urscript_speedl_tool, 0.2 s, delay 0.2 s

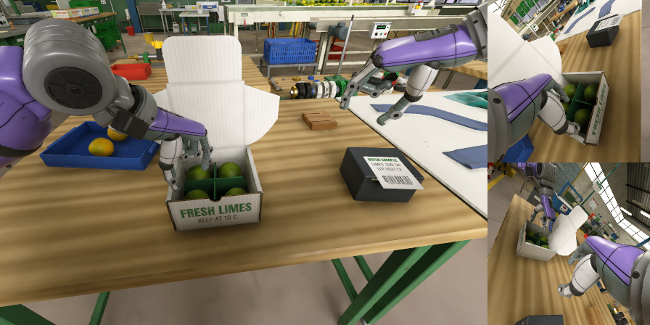R 206 152 338, -18 96 22, -89 -25 37, 31, tips 15 16 125, 15 81 126, 6 43 75, -10 41 66. L -96 254 292, -1 100 -2, -60 -2 -80, 34, tips 15 -14 124, 15 -81 125, 6 -45 63, -10 -42 56. Base. Head -8 38. Camera 364, 0 62 79, 100 0 0

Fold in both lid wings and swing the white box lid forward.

speedl(in_tool([-0.016, 0.132, 0.019, -0.48, -0.02, -1.18]), a=5) # right
rq_move(205) # right
set_thumb([0.004, 0.006, -0.005]) # right
set_index([0.005, -0.011, -0.005]) # right
set_middle([0.000, 0.003, -0.014]) # right
set_ring([0.000, 0.000, -0.009]) # right
speedl(in_tool([-0.125, 0.086, -0.243, 0.48, -0.23, 0.99]), a=5) # left
rq_move(161) # left
set_thumb([0.000, 0.000, 0.000]) # left
set_index([0.000, 0.000, 0.000]) # left
set_middle([0.000, 0.004, 0.020]) # left
set_ring([0.000, 0.005, 0.024]) # left
set_base([0.000, 0.000, 0.00])
set_head([0.00, 0.00])
